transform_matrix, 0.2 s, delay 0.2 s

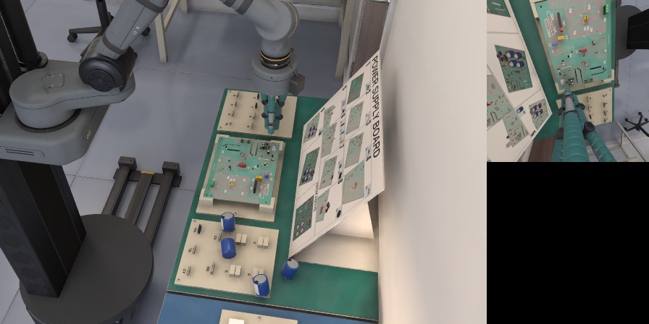R 581 78 895, 0 3 -100, -87 -50 -1, 7. Base. Camera 655 -861 1775, -10 67 -73, 99 15 0
matrix: 0.497 -0.868 0.000 0.581 -0.867 -0.497 0.027 0.078 -0.023 -0.013 -1.000 0.895; gripper: 0.007
base: 0.000 0.000 0.000

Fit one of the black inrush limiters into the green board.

matrix: 0.496 -0.868 -0.002 0.581 -0.868 -0.496 0.024 -0.009 -0.022 -0.010 -1.000 0.895; gripper: 0.004
